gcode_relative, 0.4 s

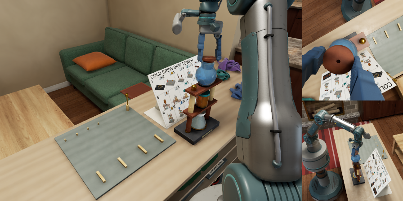R 546 -277 396, -12 8 -99, 53 85 1, 57. Base. Camera -46 282 713, 73 -39 -56, -47 -88 0

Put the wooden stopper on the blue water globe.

G91 G1 X1.5 Y-0.7 Z-4.4 A0.0 B0.0 C0.0 S47.1
